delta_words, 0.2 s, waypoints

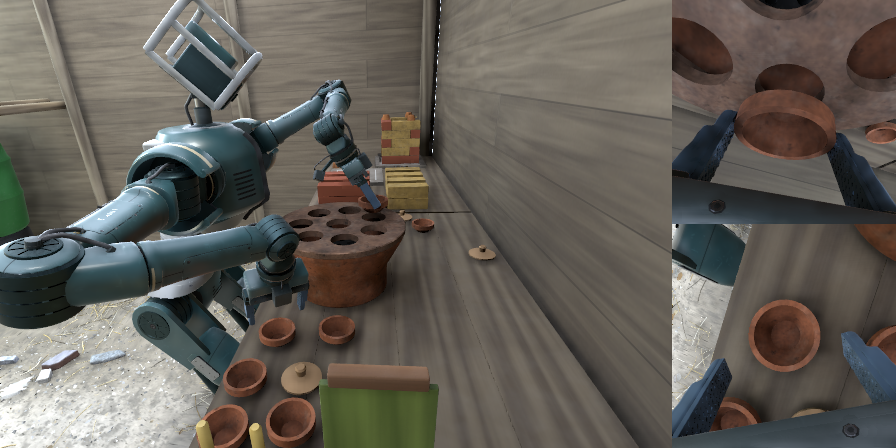R -141 434 604, -15 93 34, 91 0 41, 93. L 81 298 888, 50 87 3, -8 1 100, 77. Base. Camera 527, -2 38 92, 100 5 0

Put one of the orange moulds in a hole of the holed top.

R right 0 L right 1 close 9 B500500500
